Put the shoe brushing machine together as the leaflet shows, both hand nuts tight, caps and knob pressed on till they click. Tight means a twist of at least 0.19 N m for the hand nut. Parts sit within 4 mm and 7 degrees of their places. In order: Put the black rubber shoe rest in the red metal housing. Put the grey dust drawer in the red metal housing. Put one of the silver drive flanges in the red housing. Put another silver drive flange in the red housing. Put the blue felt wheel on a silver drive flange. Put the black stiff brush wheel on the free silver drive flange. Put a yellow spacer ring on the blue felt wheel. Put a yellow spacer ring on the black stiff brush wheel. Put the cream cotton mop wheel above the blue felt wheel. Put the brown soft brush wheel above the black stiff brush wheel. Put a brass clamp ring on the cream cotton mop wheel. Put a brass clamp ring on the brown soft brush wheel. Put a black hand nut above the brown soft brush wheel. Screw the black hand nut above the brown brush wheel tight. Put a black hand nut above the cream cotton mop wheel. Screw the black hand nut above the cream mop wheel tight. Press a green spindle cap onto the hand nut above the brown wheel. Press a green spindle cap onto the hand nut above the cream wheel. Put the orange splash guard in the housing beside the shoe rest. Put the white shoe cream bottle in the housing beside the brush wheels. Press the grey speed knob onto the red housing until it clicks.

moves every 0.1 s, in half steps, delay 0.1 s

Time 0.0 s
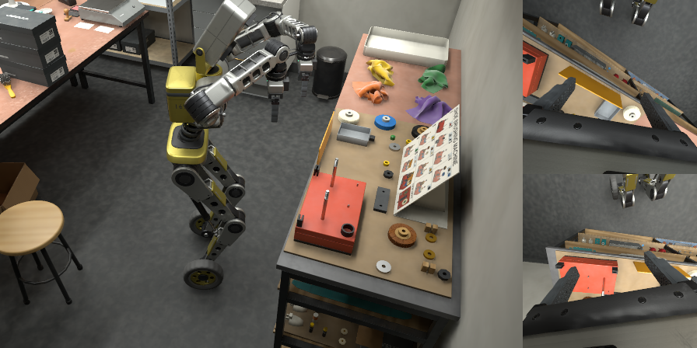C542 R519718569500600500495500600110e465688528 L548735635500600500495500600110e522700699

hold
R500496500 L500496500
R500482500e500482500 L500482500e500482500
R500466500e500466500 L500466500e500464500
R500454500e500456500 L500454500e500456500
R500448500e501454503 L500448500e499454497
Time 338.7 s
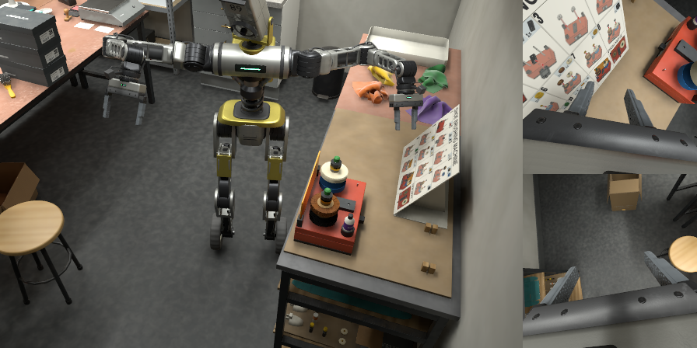C542 R394723553483582445405500530110e370702642 L647747595509583445401500484052e614724689

L556490592498486499500e466512539
L556490595500486500500e469506534
L556490595500486500500e472504529
L556490592500486500500
L562500586500482500500
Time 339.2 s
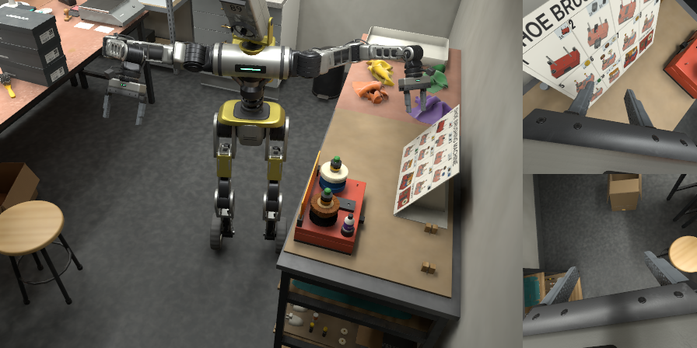C542 R394723553483582445405500530110e370702642 L660745618516582446404500472052e606726697

L570514582500478500500
L575534567498472499500
L579556547498468499500e507518490
L577570529501466498500e513526482
L576580513501464498500
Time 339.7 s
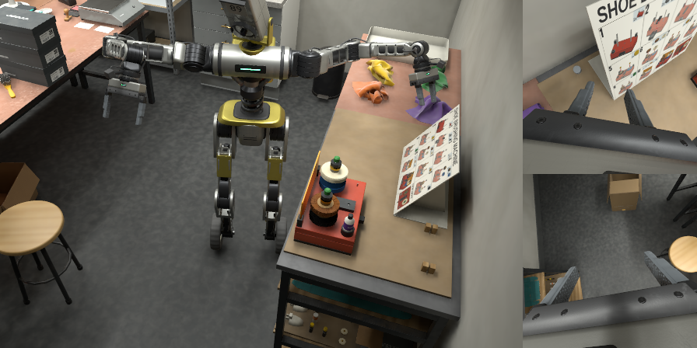C542 R394722553483582445405500530110e370702642 L680751638527582450413499451052e604727699

L575584508501462498500
L573584507500462500500
L571582506500464500500
L573584504501464498500e532524450
L567582498501464498500
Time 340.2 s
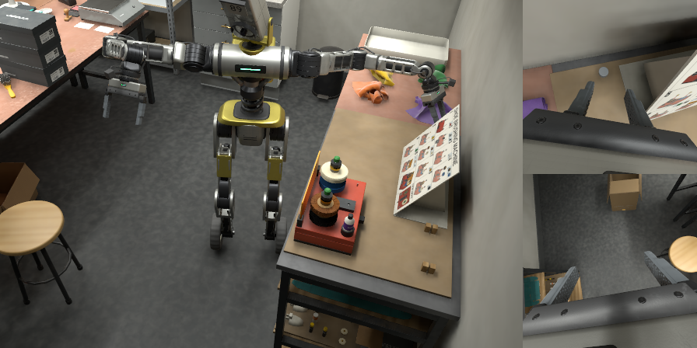C542 R394722553483582445405500530110e370702642 L702776641543582464436499423052e612734687

L558580487501466498500
L534562472499474497500
L502534455
L485512458
L489502478
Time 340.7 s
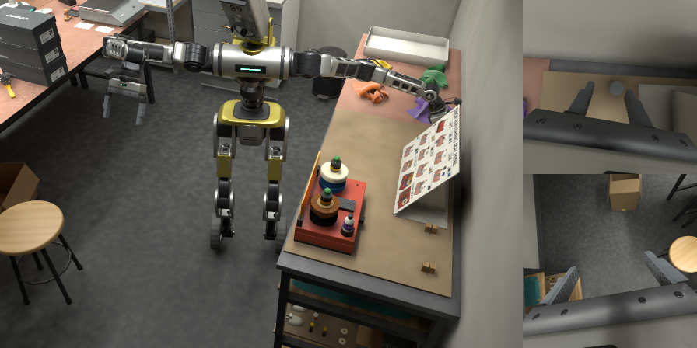C542 R394722553483582445405500530110e370702642 L710792635551582474454500411052e617737678

hold
hold
L501500498
hold
hold
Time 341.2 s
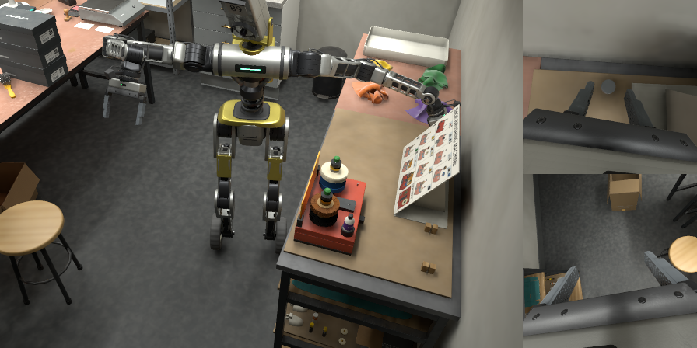C542 R394722553483582445405500530110e370702642 L710792634551582474454500411052e617737678

L508516496
L516534491e510518468
L517538490500498500500
L513532492
L511526495
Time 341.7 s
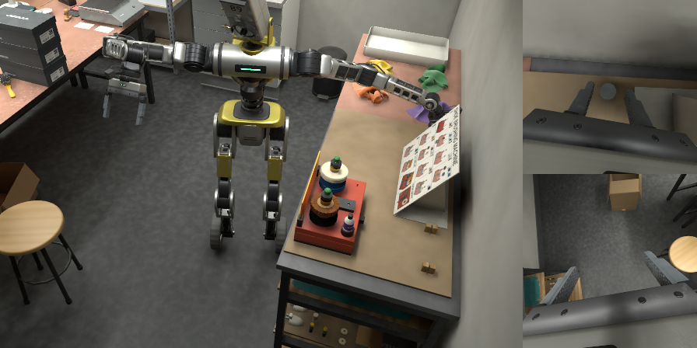C542 R394722553483582445405500530110e370702642 L713799632551582474455500411052e618740673

L509524497
L504516498
hold
L499500502
hold
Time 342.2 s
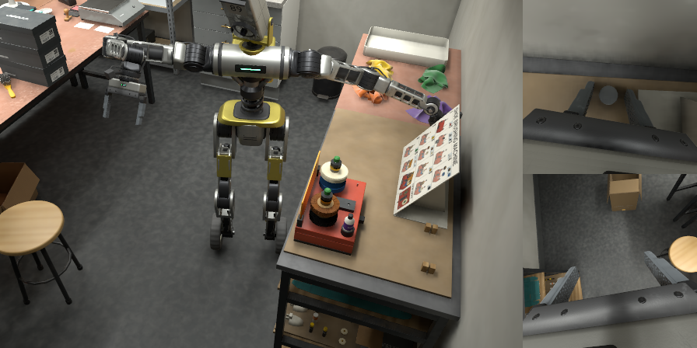C542 R394722553483582445405500530110e370702642 L714803631551582474455500411052e619742669

L500500500500500500460
L500500500500500500460
L500500500500500500469
hold
L500496500
L499472502500502500500
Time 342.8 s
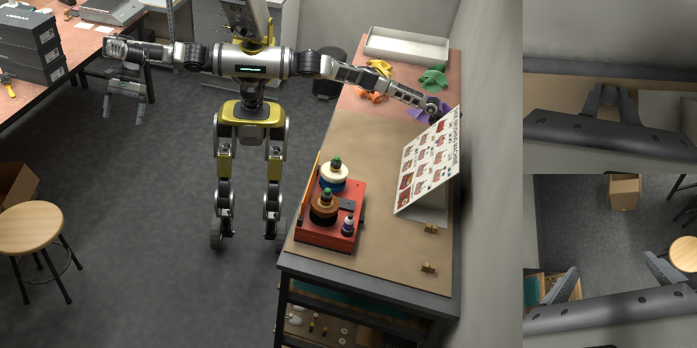C542 R394722553483582445405500530110e370702642 L714803631551582474455500411028e619741669

L491446506500506500500
L473428518500516500500e486478556
L455420530500528500500e470486572
L446418536500534500500
L442420535499536502500
